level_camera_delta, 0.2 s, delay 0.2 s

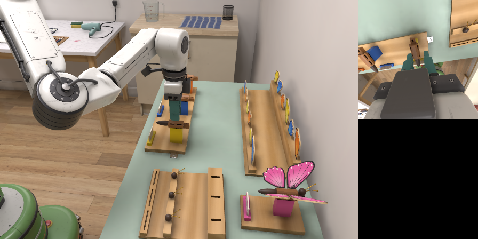R -19 504 780, 1 100 0, -13 0 -99, 30. Base. Camera 638, -1 56 83, 100 2 0

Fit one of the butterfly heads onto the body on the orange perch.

R498501435500497496500 B500500500
